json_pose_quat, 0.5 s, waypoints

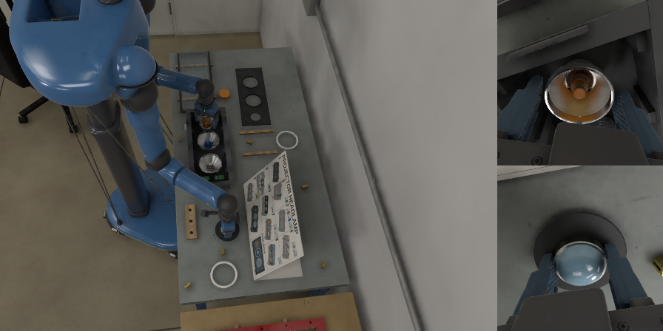R 328 -431 22, 0 0 -100, 0 -100 0, 53. L 288 84 61, -1 -2 -100, 86 -51 0, 78. Base. Camera 246 -1055 1587, 11 50 -86, 99 -13 6
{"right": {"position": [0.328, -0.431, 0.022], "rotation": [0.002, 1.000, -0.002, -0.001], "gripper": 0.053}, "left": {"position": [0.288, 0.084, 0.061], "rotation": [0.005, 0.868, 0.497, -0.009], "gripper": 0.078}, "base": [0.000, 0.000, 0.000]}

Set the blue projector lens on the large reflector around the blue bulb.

{"right": {"position": [0.322, -0.400, 0.062], "rotation": [-0.001, 1.000, -0.001, 0.000], "gripper": 0.043}, "left": {"position": [0.300, 0.103, 0.111], "rotation": [0.005, 0.888, 0.460, -0.010], "gripper": 0.094}}
